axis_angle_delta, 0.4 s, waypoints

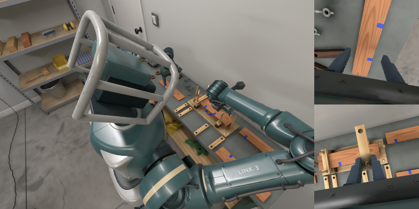R 458 -74 180, 50 0 -86, 0 -100 0, 21. L 432 349 73, 0 0 -100, -100 -1 0, 70. Base. Camera 6 -294 750, 27 59 -76, 84 -53 -11

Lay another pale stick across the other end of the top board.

right position: 0.0 -0.1 -3.7; gripper: 0.0
left position: 0.0 0.0 0.0
